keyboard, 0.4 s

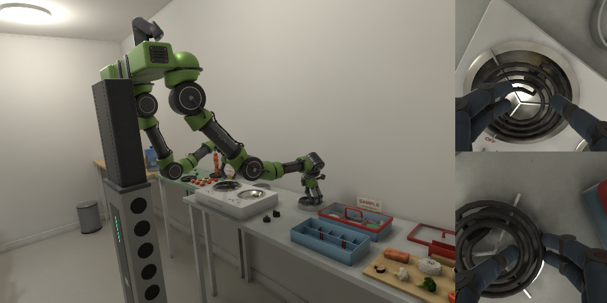R 400 525 1243, 17 99 -1, 28 -5 -96, 26, tips 0 -23 145, 12 20 146, -12 20 147. L -26 442 1558, 0 100 0, 93 0 -37, 43, tips 0 31 145, 12 -30 146, -12 -30 146. Base. Camera 1429, -2 18 98, 100 9 0

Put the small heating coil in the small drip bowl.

R> x18 thumb 0 20 -10 index 0 -15 -7 middle 0 -17 -7 L> z2
